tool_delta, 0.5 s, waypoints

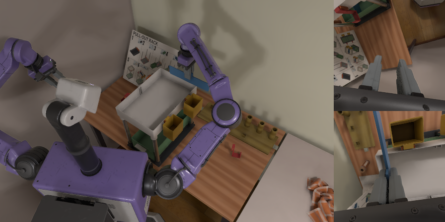R 54 790 841, 1 100 2, -61 2 -79, 8. L -483 751 786, 33 93 16, -88 37 -29, 30. Base. Camera 1186, -4 77 63, 100 5 0

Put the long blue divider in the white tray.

R412624525499500500492 L500500500 B500500500
